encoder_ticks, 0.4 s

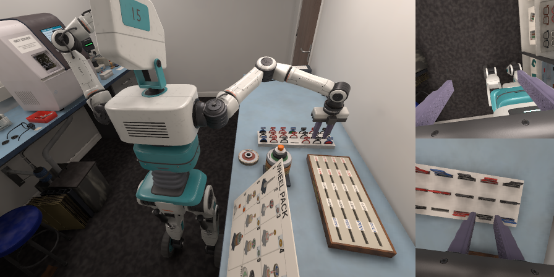R joints 108 32 96 83 83 81 64, 248 -702 73, 19 0 -98, 3 -100 1, 36. L joints 161 28 -118 84 149 -109 50, 335 164 433, 0 0 -100, 0 -100 0, 128. Torso joints 390. Base. Camera -566 -377 700, 75 22 -62, 20 -97 -11
3282,2415,3144,2988,2987,2967,2778,36,3885,2365,701,3006,3742,810,2618,128,390,0,0,2048

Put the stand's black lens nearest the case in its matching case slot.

3269,2419,3162,2989,2996,2953,2773,0,3885,2365,701,3006,3742,810,2618,128,390,0,0,2048
